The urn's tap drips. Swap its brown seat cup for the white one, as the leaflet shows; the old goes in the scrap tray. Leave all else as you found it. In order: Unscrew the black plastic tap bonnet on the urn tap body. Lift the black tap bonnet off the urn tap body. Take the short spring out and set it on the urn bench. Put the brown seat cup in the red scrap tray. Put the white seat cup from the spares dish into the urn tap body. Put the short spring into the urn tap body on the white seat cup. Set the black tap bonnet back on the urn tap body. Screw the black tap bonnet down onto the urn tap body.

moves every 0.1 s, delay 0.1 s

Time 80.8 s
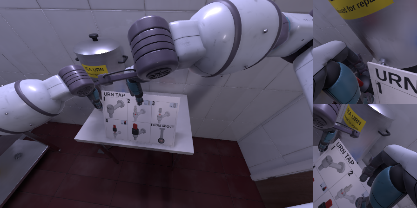C547 R482572328498600505460494591036t521530653i533586654m509587654e606519330 L415607352500600500568500426032t521469653i534417654m509416654e347572257

L500499500500503500500t499500500i501500500m500499500
L500500499500505500500t500501500i501500500
L500501499500509500500i500499500m500499500
L500501499500515500500t500500499
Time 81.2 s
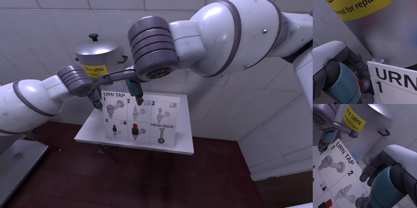C547 R482572328498600505460494591036t521530653i533586654m509587654e606519330 L415607352500600500565500424035t521471653i535416655m509415655e346571256

L500501500499531499500t500502500i500498500m500498500e483484471
L500500500499546499500t500506500i500493500m500493500
L499499499500551499500i499492500m500492500
L499499499501548498500i499495500m500495500e483475465
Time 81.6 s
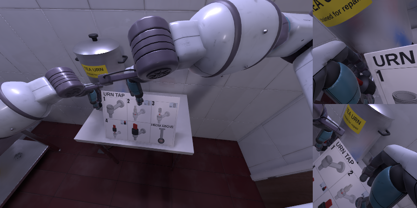C547 R482572328498600505460494591036t521530653i533586654m509587654e606519330 L416607352499600499521499402044t521475653i534411655m509410655e339564243

L499500500501543497500t500501500m500499500
L499499501500538498500
L500500501500529498500t501500500
L499499501500516498500
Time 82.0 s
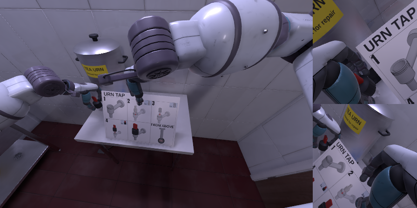C547 R482572328498600505460494591036t521530653i533586654m509587654e606519330 L416607352499600500469499405049t521477653i534408655m509407655e336559237

L499500500500506499500
hold
hold
hold
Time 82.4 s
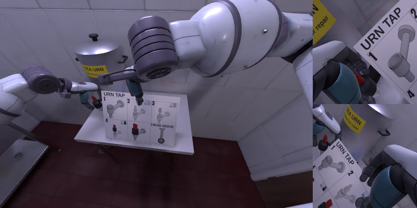C547 R482572328498600505460494591036t521530653i533586654m509587654e606519330 L415607352500600500456500410049t521477653i534408655m509407655e336558236

hold
Lt500498500i500503500m500503500
Lt500496500i500505500m500505500
L500500499500499500500t500496500i500505500m500505500
Lt500496500i500505500m500505500
